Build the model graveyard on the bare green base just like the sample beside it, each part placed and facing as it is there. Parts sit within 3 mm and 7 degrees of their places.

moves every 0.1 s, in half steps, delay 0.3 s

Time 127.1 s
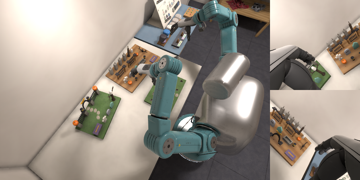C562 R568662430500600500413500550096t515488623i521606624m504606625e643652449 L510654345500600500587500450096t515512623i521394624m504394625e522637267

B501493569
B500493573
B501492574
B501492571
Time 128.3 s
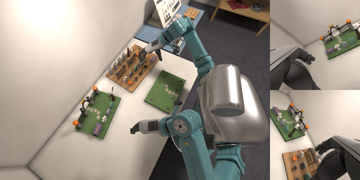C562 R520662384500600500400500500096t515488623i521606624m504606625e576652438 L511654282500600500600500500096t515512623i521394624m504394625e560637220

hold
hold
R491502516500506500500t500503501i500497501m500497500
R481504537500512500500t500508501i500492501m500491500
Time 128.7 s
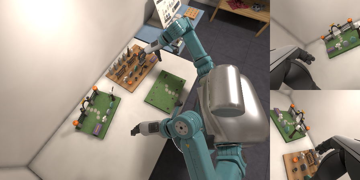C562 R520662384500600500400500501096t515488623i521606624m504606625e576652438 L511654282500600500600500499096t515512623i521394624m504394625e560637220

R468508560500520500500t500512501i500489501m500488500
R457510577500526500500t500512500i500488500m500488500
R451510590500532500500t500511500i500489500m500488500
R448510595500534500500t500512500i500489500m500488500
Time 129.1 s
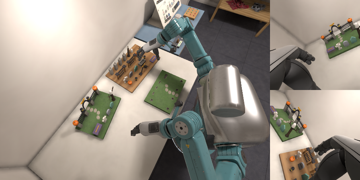C562 R517663391500600500400500509086t515496625i521597626m504598625e577654439 L511654282500600500600500499096t515512623i521394624m504394625e560637220

R449512597502534500500t500513500i500489500m500488500e500504502
R447512597502534502500t500512500i500489500m500489500
R447510597500534502500t500509499i500495499m500497499
R446510595500534502500t500499500i500499500m500499500
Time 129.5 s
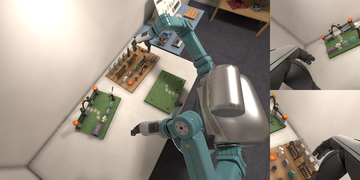C562 R505665413501600500406501535052t515513624i521581626m504581625e577656441 L511654282500600500600500499096t515512623i521394624m504394625e560637220

R446510595502534502500t500501500i500498500m500498500
R448510593502532502500t501513498i500490499m500494499
R450510590502532502500t500501500i500498500m500498500e473490479
R452510584502530502500t500507499i500495499m500497500
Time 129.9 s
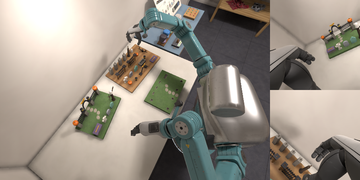C562 R495667431500600499416501554045t515517624i521577625m504577625e574657439 L511654282500600500600500499096t515512623i521394624m504394625e560637220

R463506565502522502500t499495501i500504501m500501501
R474504542500514502500
R486502521500508502500
Ri500501500
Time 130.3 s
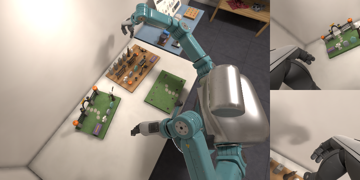C562 R486669448501600500429501570034t515524624i521571625m504574625e567655434 L511654282500600500600500499096t515512623i521394624m504394625e560637220

hold
hold
hold
L500502500
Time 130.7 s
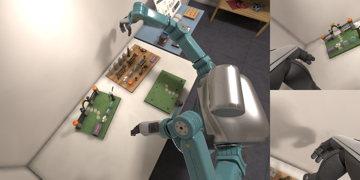C562 R484669451500600500431500573040t515519624i521575626m504575625e566655433 L511654282500600500600500499096t515512623i521394624m504394625e560637220

R500502500e502492500 Le502496498
Re506488501 L498502500e503490495
R500500500e506484501 Le505484495
Re509482502 Le507482492
Re509480502 Le509480492
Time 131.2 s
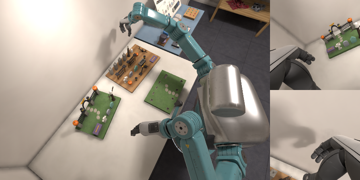C562 R484670451500600500431500573040t515519624i521575626m504575625e566654433 L511654282500600500600500499096t515512623i521394624m504394625e561636220

R500504500e511478502 Le509478492
R500504500e511476502 Le509478492
Re510474500 L500502500e509476492
Re508474500 Le509476492
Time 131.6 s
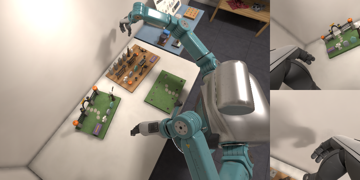C562 R484670451500600500431500573040t515519624i521575626m504575625e569650434 L511654282500600500600500499096t515512623i521394624m504394625e562632219

Re510472498 Le509474494
R500500500e508474498 Le509474494
Re508472498 L500500500e509474494
R500498500500500500500e508472498 Le509474496
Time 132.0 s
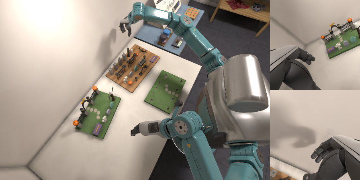C562 R484670451500600500431500573040t515519624i521575626m504575625e571644434 L511654282500600500600500499096t515512623i521394624m504394625e564626217

Re506478499 Le507480496
R500500500e504484499 L500500500e505484497
Re504488499 L500496500e505486497
hold
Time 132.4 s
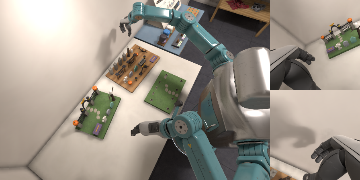C562 R484669451500600500431500573040t515519624i521575626m504575625e572639433 L511654282500600500600500499096t515512623i521394624m504394625e566621216

hold
hold
R500496500 L500498500
hold
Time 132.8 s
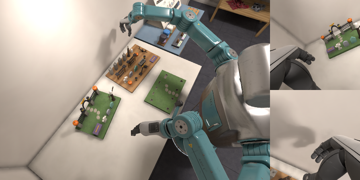C562 R484670451500600500431500573040t515519624i521575626m504575625e573637433 L511654282500600500600500499096t515512623i521394624m504394625e566619216

hold
R500516500500496500500
R502536500500492500500
R502562502500484500500
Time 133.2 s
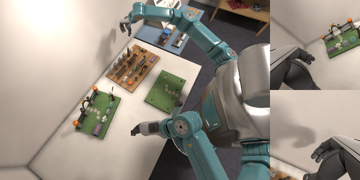C562 R484669451500600500431500573040t515519624i521575626m504575625e573637433 L511654282500600500600500499096t515512623i521394624m504394625e566619216

R500580500500476500500
R500590500500474500500
R500586500500476500500e518530517
R500568500498482500500
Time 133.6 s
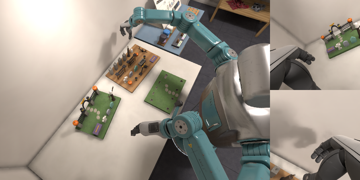C562 R484681451500600500424500565040t515519624i521575626m504575625e576643437 L511654282500600500600500499096t515512623i521394624m504394625e566619216

R500544500498488500500
R500522500500494500500
hold
hold
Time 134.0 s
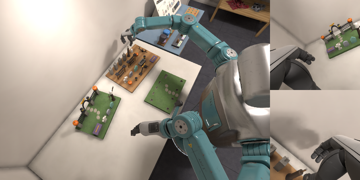C562 R484696451500600500415500553040t515519624i521575626m504575625e578648439 L511654282500600500600500499096t515512623i521394624m504394625e566619216

hold
R502534500t500506500i500494500m500495500
R502568500498500502500
R500584502i500494500m500495500
R498578500t500504500i500494500m500495500
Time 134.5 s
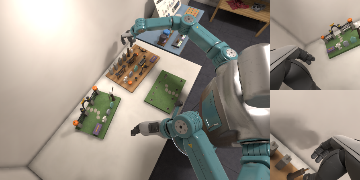C562 R484699451500600500415500553038t515521624i521573626m504574626e578649439 L511654282500600500600500499096t515512623i521394624m504394625e566619216

R500556498t500504500i500494500m500495500
R500530500t500504500i500494500m500494500
R500510502t500505500i500494500m500494500
Rt500505500i500494500m500494500
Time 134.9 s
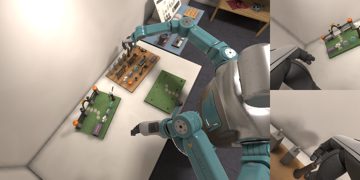C562 R484714451500600499415500553026t515526625i521566626m504568626e578655439 L511654282500600500600500499096t515512623i521394624m504394625e566619216

Rt500505500i500493500m500494500
Rt500505500i500493500m500494500
R500500500t500500499i500498499m500494499
Rt500504499i500495498m500499499
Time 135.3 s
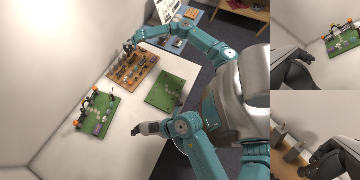C562 R484716451499600499415500553013t515532625i521559626m504560626e578656439 L511654282500600500600500499096t515512623i521394624m504394625e566619216

Rt501509498i499494498m500499499
Rt501512497i499493498m500499499
hold
Ri500492497m500497498
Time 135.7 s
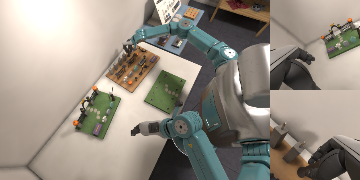C562 R484716451499600500415500553010t515531625i521556626m504557625e578656439 L511654282500600500600500499096t515512623i521394624m504394625e566619216

hold
hold
R500482500t502510497
R500462500t502511497e502480502
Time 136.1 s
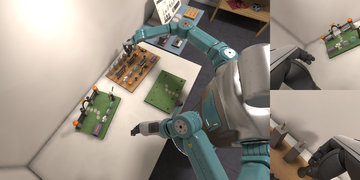C562 R484716451499600499415500553008t515533624i522555626m504557625e578656439 L511654282500600500600500499096t515512623i521394624m504394625e566619216

R500432500e505470503
R500412500m501496499e502466502
R500404498
R503410493i499492497
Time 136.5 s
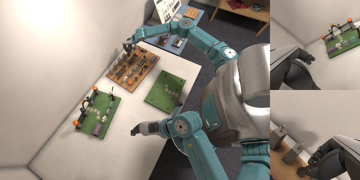C562 R484711451499600500415500553007t515534624i522555626m504557625e578652440 L511653282500600500600500499096t515512623i521394624m504394625e567619216

R514432470500498498500t502512496
R525456442
R533476415500498500500m500495498
R539488402500498500500
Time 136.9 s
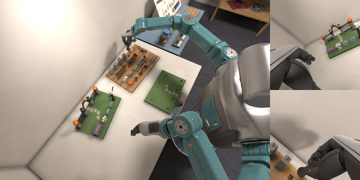C562 R485691448499600499415500552007t515534624i522555626m505557626e580646440 L511654282500600500600500499096t515512623i521394624m504394625e566619216

R543496395e511490506
R545500392500498498500e504490501
R544502391500496498500e495494497
R542504391e488494492
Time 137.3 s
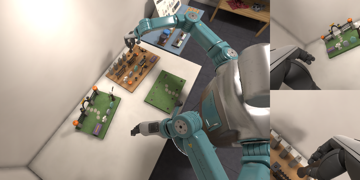C562 R493687429499600500414499551007t515534624i522555626m504557626e584645442 L511654282500600500600500499096t515512623i521394624m504394625e566619216

R542506391500496498500e481492488
R544506391e471488480
R545510392500496498500e466490476
R543512393e458488468
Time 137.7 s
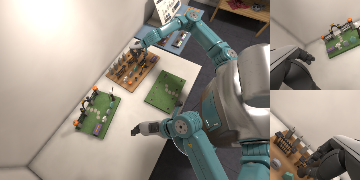C562 R502687406499600500413499549007t515534624i522555626m504557626e581643441 L511653282500600500600500499096t515512623i521394624m504394625e567619216

R543514393498496500500e453490459
R543518393e450490455
R541524395
R542530397500498498500
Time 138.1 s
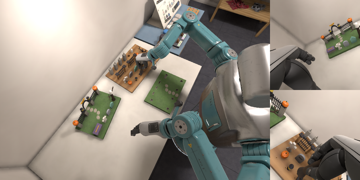C562 R512690384499600500412499547007t515534624i522555626m504557626e573641434 L511653282500600500600500499096t515512623i521394624m504394625e566619216

R539536404500496498500
R535542413e449508433
R528550429500498500500
R523558446500498500500
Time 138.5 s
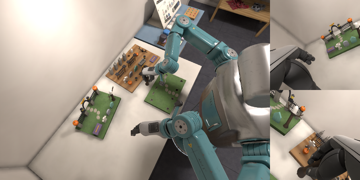C562 R521696362500600500411500546007t515534624i522555626m504557626e561641422 L511654282500600500600500499096t515512623i521394624m504394625e566619216

R513556467
R507544484
R503524493
hold
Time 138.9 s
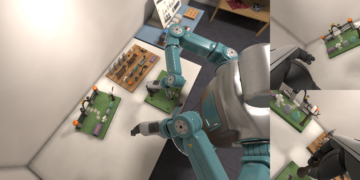C562 R525707350500600500410500544007t515534624i522555626m504557626e553646411 L511654282500600500600500499096t515512623i521394624m504394625e566619216

R498500500
hold
hold
hold
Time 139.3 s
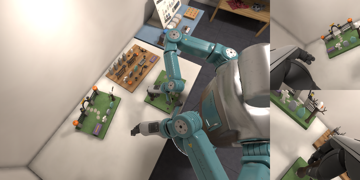C562 R526710349500600500410500544007t515534624i522555626m504557626e553648410 L511654282500600500600500499096t515512623i521394624m504394625e567619216

R500502500
R498504500502498502500
R498506500504498501500
R498508500
R500512498t503512497m500494497
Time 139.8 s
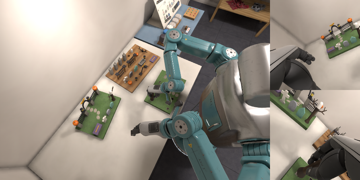C562 R525711349499600500410499544007t515534624i522555626m504557626e553648410 L511654282500600500600500499096t515512623i521394624m504394625e567619216

R500512500
R500512500
R500512500
R500512500
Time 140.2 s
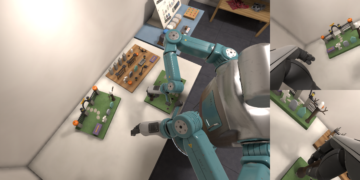C562 R525713349499600502410499544007t516534625i522555626m504557625e552650409 L511654282500600500600500499096t515512623i521394624m504394625e567619216

R500510500
R500508500
hold
hold
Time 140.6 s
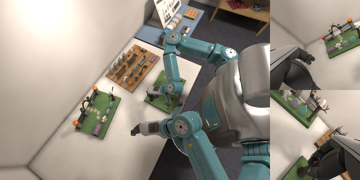C562 R525715349499600502410498544007t516534625i522555626m504557625e552651409 L511654282500600500600500499096t515512623i521394624m504394625e567619216

Rt501506498i499496499m500498499
R500500500t500499500i500499500m500499500
Ri500501500m500501500
R500498500t500499500i500502500m500502500
R500496500t500498500i500502500m500503500
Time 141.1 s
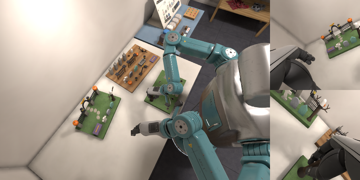C562 R525716349499600502410498544009t516532625i522555626m504557625e552651409 L511654282500600500600500499096t515512623i521394624m504394625e566619216

R500492500t500497500i500503500m500503500
R500478500t500493500i500510500m500508500e500480502
R500460500t500489500i499515500m500513500e502470502
R500434500t500486500i499517500m500515500e507458503
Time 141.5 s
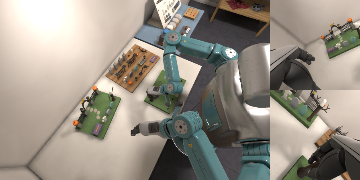C562 R525715349499600502410498544013t516530625i522558626m504560625e552651409 L511654282500600500600500499096t515512623i521394624m504394625e566619216

R498418502t500491500
R491426514i500505499
R478446529502502498500
R461466555504504497500
